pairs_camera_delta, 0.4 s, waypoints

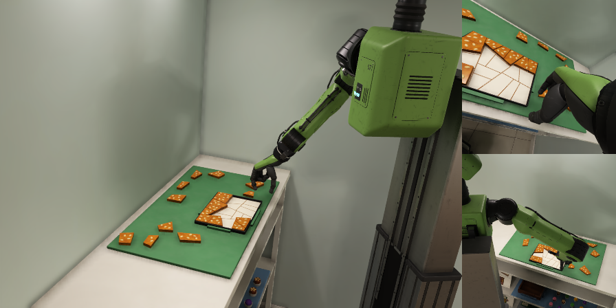R 120 128 1644, -1 96 27, -88 -14 45, 31, tips 15 15 125, 15 78 125, 6 43 74, -10 40 66. Base. Camera 1618, 7 -93 -36

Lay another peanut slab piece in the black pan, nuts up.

position x=-28 y=-20 z=+52 rotation rx=+9.9 ry=-2.6 rz=-1.0 grip=-3 thumb thumb_x=-1 thumb_y=+2 thumb_z=+0 index index_x=+0 index_y=-1 index_z=+0 middle middle_x=+0 middle_y=+0 middle_z=+0 ring ring_x=+0 ring_y=+0 ring_z=+1
